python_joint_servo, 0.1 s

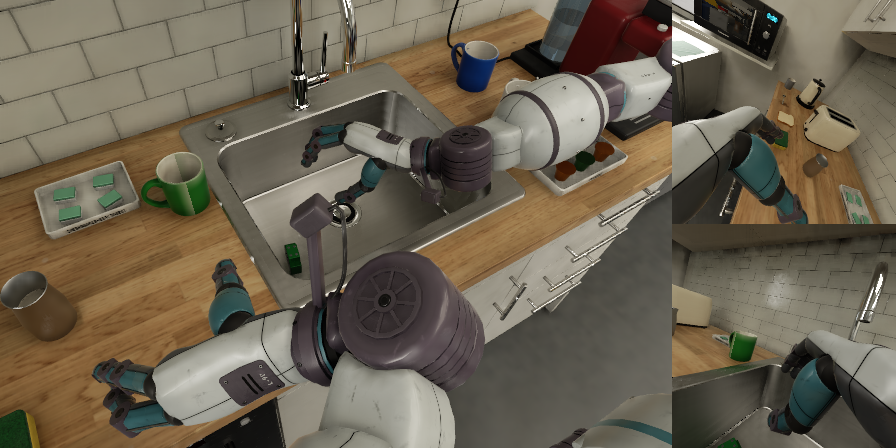R joints 130 27 -96 114 -160 49 -80, 760 203 221, 35 50 -79, 78 30 54, 68, tips 21 14 153, 30 102 154, 6 102 154. L joints 92 105 -22 143 -116 108 -19, 498 535 425, 81 15 -56, 29 -94 17, 119, tips 21 13 152, 30 -130 154, 6 -130 154. Torso joints 277. Camera 247 518 855, 51 -34 -79, -51 -86 4
right.servo_j([2.272, 0.468, -1.683, 1.989, -2.798, 0.864, -1.400])
right.gripper.move(0.068)
right.move_thumb(0.021, 0.014, 0.153)
right.move_index(0.030, 0.102, 0.154)
right.move_middle(0.006, 0.102, 0.154)
left.servo_j([1.614, 1.824, -0.390, 2.491, -2.017, 1.880, -0.324])
left.gripper.move(0.119)
left.move_thumb(0.021, 0.013, 0.152)
left.move_index(0.030, -0.130, 0.154)
left.move_middle(0.006, -0.130, 0.154)
torso.move(0.277)

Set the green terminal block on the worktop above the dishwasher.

right.servo_j([2.286, 0.483, -1.733, 1.880, -2.666, 0.574, -1.492])
right.move_thumb(0.022, 0.013, 0.153)
left.servo_j([1.612, 1.821, -0.387, 2.492, -2.017, 1.883, -0.324])
